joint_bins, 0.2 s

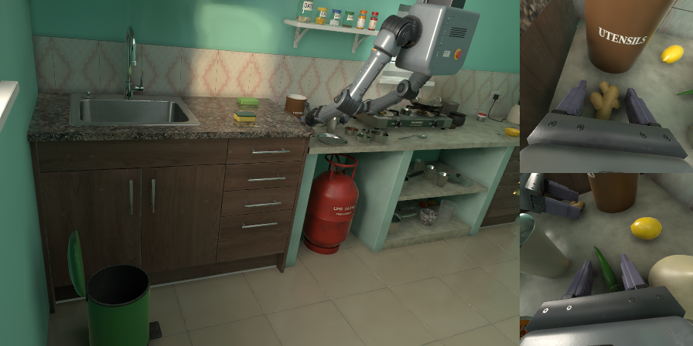R joints 23 -2 22 38 -58 -35 140, 552 -82 818, 35 74 -57, 91 -42 0, 49. L joints 11 18 -40 69 3 -15 -153, 577 134 819, 78 -26 -57, -32 -95 0, 70. Torso joints 576. Base. Camera -931 1722 1481, 68 -60 -41, -61 -78 13

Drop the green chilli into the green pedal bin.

128 128 128 128 128 128 128 122 128 128 128 128 128 128 128 179 128 128 128 128
